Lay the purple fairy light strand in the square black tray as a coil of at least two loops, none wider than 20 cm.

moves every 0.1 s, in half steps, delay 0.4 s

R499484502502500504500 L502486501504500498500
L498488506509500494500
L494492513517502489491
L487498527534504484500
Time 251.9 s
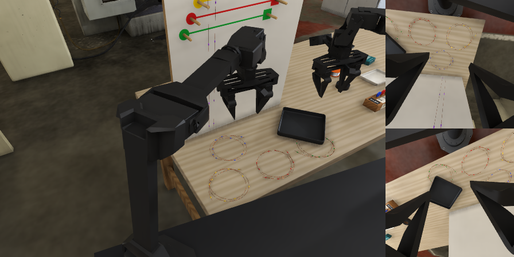C543 R601617405501600500405501469066 L535615383499600499405499469066

L480498542555506479492
L473500556574508479500
R498484499 L465504563586508485494
L461506566590508497500
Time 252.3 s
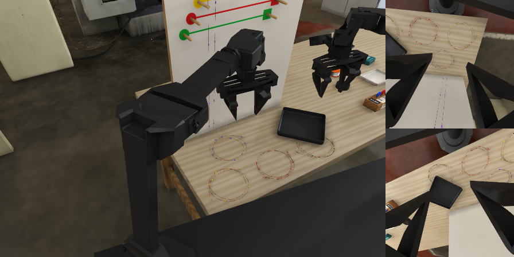C543 R601617405501600500405501469066 L535617384501600501404501470057

L460506567593506508493
L465504561586504518500
L473502552577506525500
L477496545568506531495
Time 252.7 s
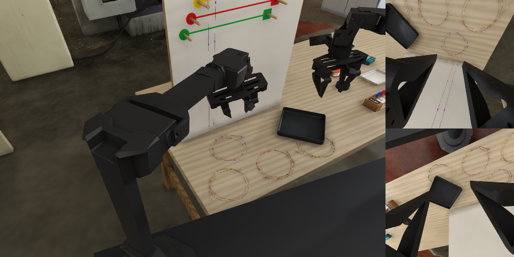C543 R601617405501600500405501469066 L531621392511593536404520478043

L478496548564504537500
L476500554562502544500
L479496565561500545500
L483480577561500538500
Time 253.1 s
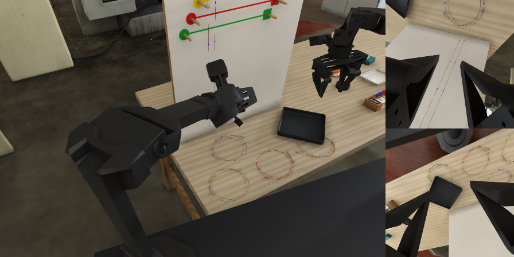C543 R601617405501600500405501469066 L524624402502569573403520484031

L487470578553500528500
L489464567541502518500
L494462553529502510500
hold
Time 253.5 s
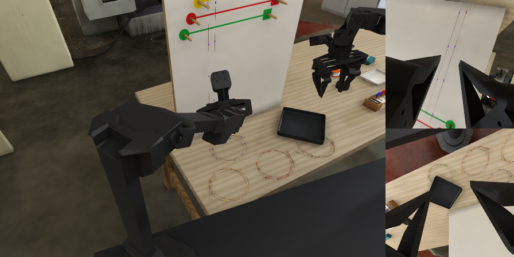C543 R601617405501600500405501469066 L520625411490541591401507486031

hold
hold
hold
L503480514
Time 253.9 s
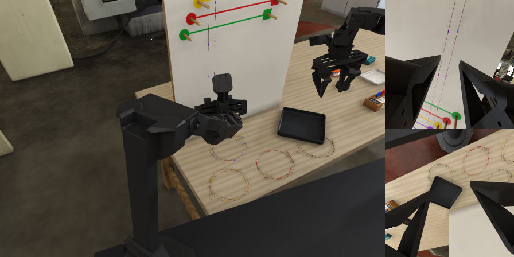C543 R601617405501600500405501469066 L518623420487521597401500487031

R497486501501502506500 L503478521
R492486504503510509500 L506474535
R485486512503520517500 L505472547
R473486526506542530500 L506470557
R464484541506560542500 L505468558
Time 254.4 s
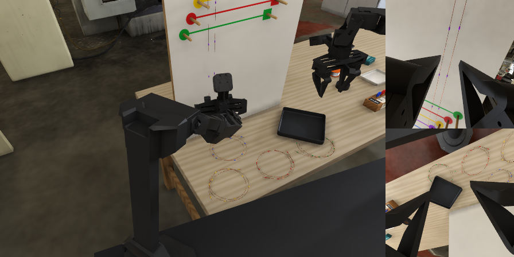C543 R601616405501600500405501469066 L519623421488519597401500487031

R453476553504576555500 L503470557
R445468557500580562497 L504470553
R441466557492582567500 L503474543
R439462556486580568500 L503476531504500498469
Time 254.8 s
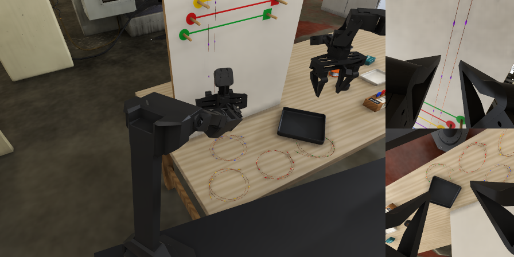C543 R599618406497600501402497478066 L520621426488519597401499487031

R441462557478578569500 L503480521
R442460555473574571500
R443462553464570572500
R443462553459566573500
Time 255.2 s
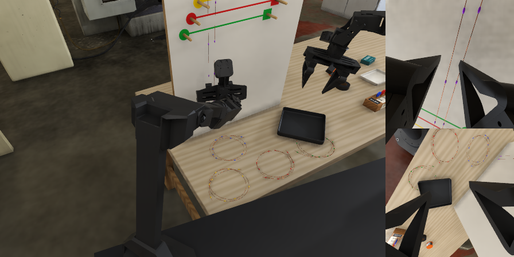C543 R591618415472595508407470522063 L520619434487519597401499487031

R443464551452560573500 L503480507
R442468548447556573497 L506480509505500496500
R444484545446546567500 L511480509506500494500
R449494541448538564500 L515480510506502492500
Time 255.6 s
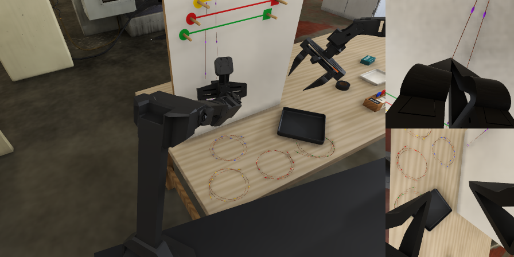C543 R581617424445582513440450563063 L521619436488519597401499488000

R452500536451532559500 L521478512507502490500
R459506530455528554500 L528476512507504490500
R460512524460524550500 L533474512508504488500
R465516520465518546500 L537474513509506487500
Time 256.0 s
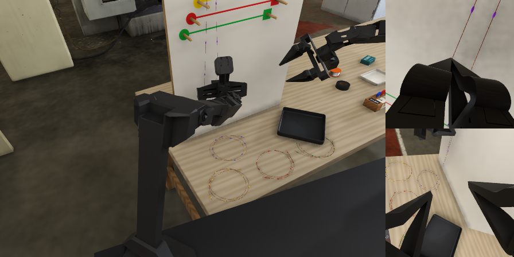C543 R572614431421560514482456588060 L521619436488519597401500487000

R470512516469514540500 L542472516510506485500
R478506512475512534500 L548470518511508483500
L553468518512508482500
R492492504 L554466519510508481500
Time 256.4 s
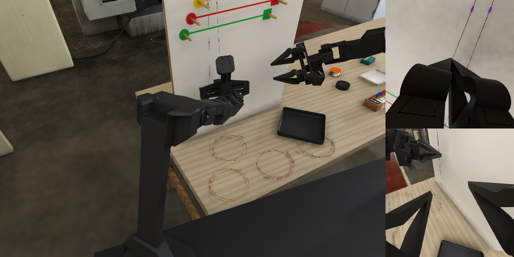C543 R565617435408538515504473596060 L524618437489518598401505488000

L553466518512508482500
L549466516511508483500
L542468513510506485500
L534468510508506488500
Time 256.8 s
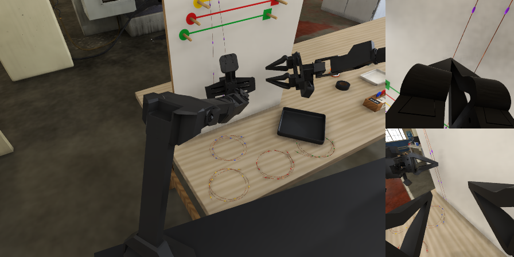C543 R561620437404523517514487598060 L530617439494516599401514491000

L525470509508504491500
L519472508
hold
hold
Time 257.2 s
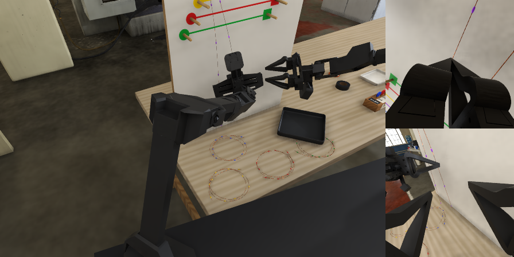C543 R561620438404522518516489598060 L537615442498513599403523495000

hold
hold
hold
hold
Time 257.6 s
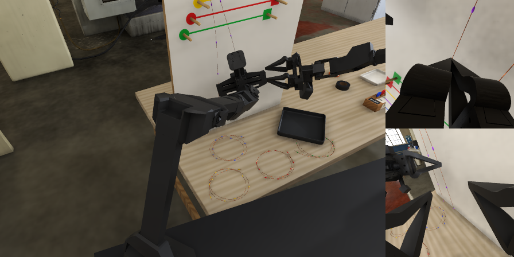C543 R561620438404522518516489598060 L539614442500512599404526497000

hold
hold
hold
hold
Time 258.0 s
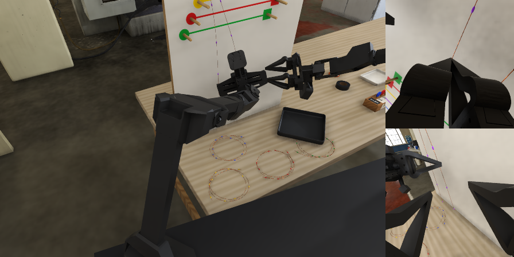C543 R561620438404522518516489598060 L540614442500511599404526497000

hold
hold
hold
hold
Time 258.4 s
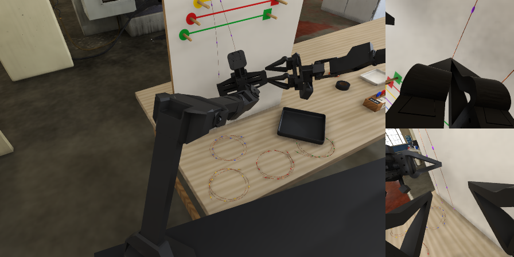C543 R561620438404522518516489598060 L540614442500511599404526497000

R491496496501498506497
R483512496500498507491
R472538496501498510500
R460558495503498514492
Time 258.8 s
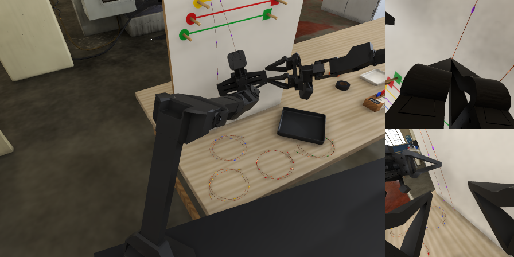C543 R561620438404522518516489598060 L540614442500511599404526497000

R446570495503498517500
R437574497502498518497
R432564501501498517500
R432550505501498517500
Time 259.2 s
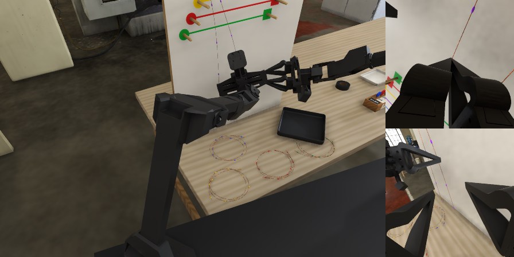C543 R560625438404521517515489598051 L540614442500511599404527497000

R438526507
R451506506
R466488504
hold
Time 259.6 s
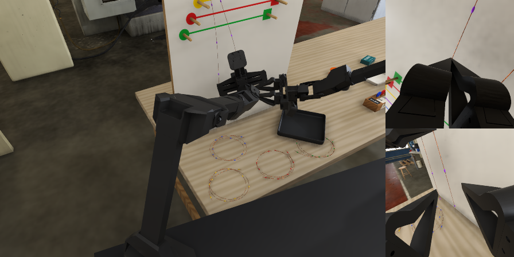C543 R552640437403515517515489598040 L540614442500511599404527497000

hold
hold
hold
hold
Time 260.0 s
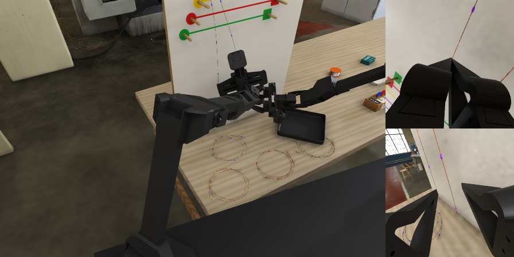C543 R544646438402512516515489598040 L540614442500511599404527497000

R492478502502500504496
R484478502
R477478502502500504491
R467478502
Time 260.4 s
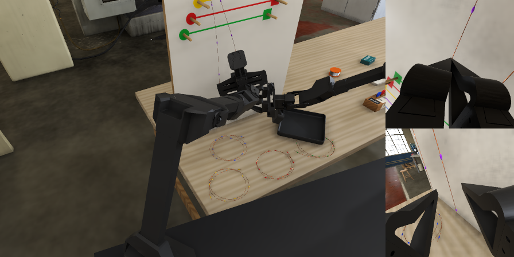C543 R544646438402511516515489598040 L540614442500511599404527497000

R463476502502500504497
R466476501
R471476500502498504475
hold
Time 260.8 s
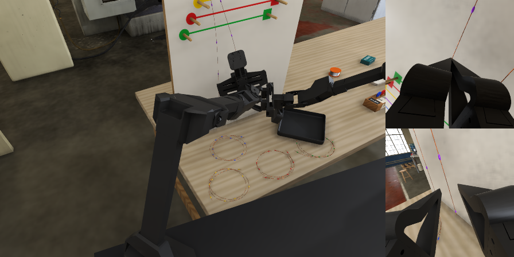C543 R543646439402512517515489598028 L540614442500511599404527497000

hold
hold
hold
hold
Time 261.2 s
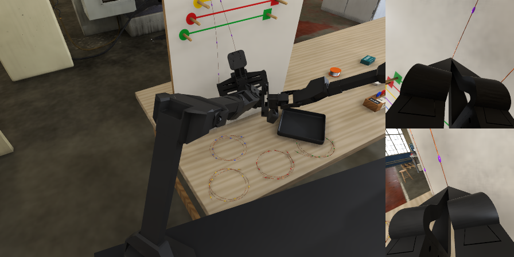C543 R538646439402512516515490598000 L540614442500511599404527497000

L503478502504500498540
L503478502504500498540
L503478502504500498536
hold
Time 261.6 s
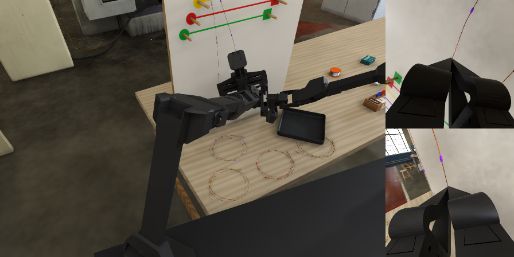C543 R538646439402512516515489598000 L540614442500511599404527497000

L502476501
L497476491
L490476475
L477478444
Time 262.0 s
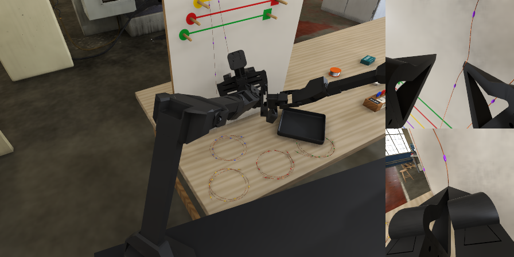C543 R538646439402512516515489598000 L540614442500512599404527497045

L467472416507498500500
L462488405507490504500
L461520410507482512500
L465554426503474517500
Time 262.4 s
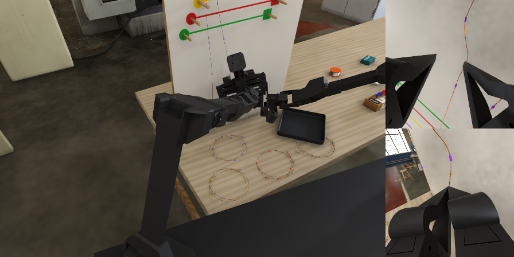C543 R538646439402512516515489598000 L539617441500513599404526496045

L466578442500468519500
L468602455496464521500
L469618460492464523500
L469620470492464523500
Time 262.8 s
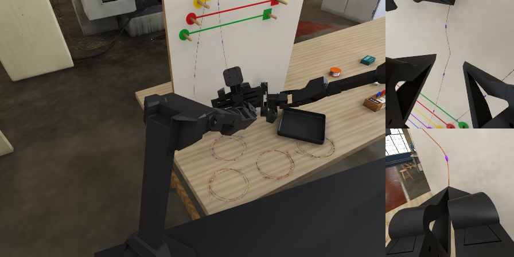C543 R538646439402512516515489598000 L533621427493513599403522491045

L468614483491466521500
L466588516496474514500
L464560541500482507500
L466532552
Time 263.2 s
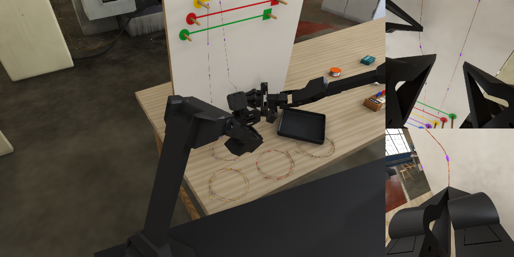C543 R538646439402512516515489598000 L527638420474514595404510472045

L471512548
L485498533503498499500
hold
hold
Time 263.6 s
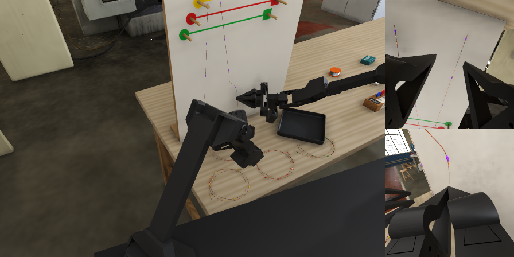C543 R538646439402512516515489598000 L522654421460515590409500460045

L506488509
hold
hold
hold
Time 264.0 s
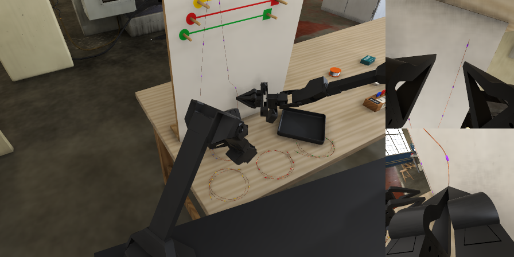C543 R538646439402512516515489598000 L519656425458515589409499458045

hold
hold
hold
hold
